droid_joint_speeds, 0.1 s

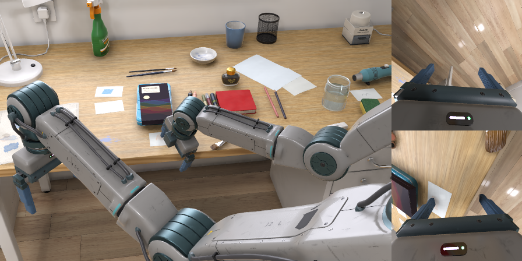R joints 34 -8 54 -18 -65 -61, 756 -182 -12, 39 -15 -91, -85 33 -42, 110. L joints 47 0 67 0 -114 0, 724 240 194, 0 0 -100, 0 100 0, 110. Torso joints 779. Camera 111 604 874, 46 -63 -62, -80 -59 1

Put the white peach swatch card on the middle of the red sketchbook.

[-0.14, -0.01, 0.22, -0.01, -0.08, -0.04, 0.00, 0.00, 0.00, -0.01, 0.00, 0.00, 0.00, 0.00, 0.000]
